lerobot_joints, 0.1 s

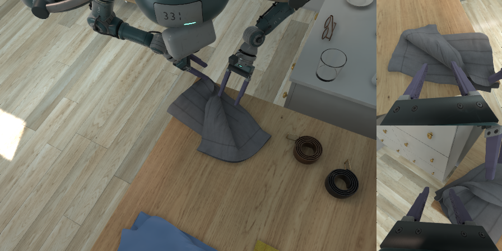R joints -21 33 -66 119 -164 46 -36, 4 40 807, -7 64 -76, 99 11 -1, 52. L joints -49 48 -31 130 -23 -31 -142, 141 136 826, 53 -35 -77, -56 -83 -1, 60. Torso joints 624. Camera 749 123 1744, -47 -12 -88, -6 99 -11
{"right_j1.pos": -21.3, "right_j2.pos": 33.0, "right_j3.pos": -65.5, "right_j4.pos": 119.3, "right_j5.pos": -164.1, "right_j6.pos": 46.5, "right_j7.pos": -36.1, "right_grip.pos": 65, "left_j1.pos": -48.9, "left_j2.pos": 48.2, "left_j3.pos": -30.6, "left_j4.pos": 130.2, "left_j5.pos": -22.9, "left_j6.pos": -31.4, "left_j7.pos": -142.3, "left_grip.pos": 75, "t1.pos": 623.6}

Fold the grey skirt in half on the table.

{"right_j1.pos": -28.6, "right_j2.pos": 41.0, "right_j3.pos": -56.8, "right_j4.pos": 127.7, "right_j5.pos": -163.0, "right_j6.pos": 43.9, "right_j7.pos": -34.3, "right_grip.pos": 66, "left_j1.pos": -44.7, "left_j2.pos": 34.8, "left_j3.pos": -32.3, "left_j4.pos": 131.2, "left_j5.pos": -26.8, "left_j6.pos": -40.3, "left_j7.pos": -142.9, "left_grip.pos": 72, "t1.pos": 623.6}
